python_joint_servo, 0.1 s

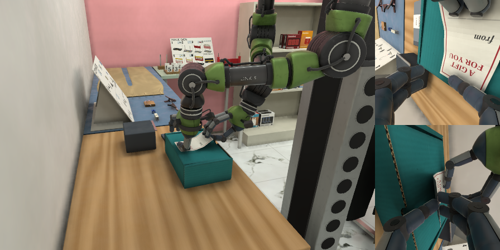R joints -63 -17 92 -24 -62 67, 366 16 103, 91 9 -41, 41 3 91, 0, tips 0 -6 144, 12 6 146, -12 7 146. L joints -16 1 84 4 -83 -64, 468 10 106, 13 -69 -71, -13 70 -70, 36, tips 0 25 144, 12 -28 147, -12 -28 146. Torso joints 833. Base. Camera 610 748 464, -21 -90 -39, -97 23 0
right.servo_j([-1.099, -0.300, 1.604, -0.423, -1.082, 1.163])
right.gripper.move(0.000)
right.move_thumb(0.000, -0.006, 0.144)
right.move_index(0.012, 0.006, 0.146)
right.move_middle(-0.012, 0.007, 0.146)
left.servo_j([-0.281, 0.017, 1.470, 0.073, -1.446, -1.115])
left.gripper.move(0.036)
left.move_thumb(0.000, 0.025, 0.144)
left.move_index(0.012, -0.028, 0.147)
left.move_middle(-0.012, -0.028, 0.146)
torso.move(0.833)
base.move(0.000, 0.000, 0.000)

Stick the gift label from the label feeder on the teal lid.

right.servo_j([-1.100, -0.301, 1.607, -0.422, -1.084, 1.162])
right.move_thumb(0.000, 0.004, 0.140)
right.move_index(0.012, -0.005, 0.141)
right.move_middle(-0.012, -0.005, 0.140)
left.servo_j([-0.294, -0.011, 1.494, 0.075, -1.443, -1.103])
left.gripper.move(0.041)
left.move_thumb(0.000, 0.030, 0.146)
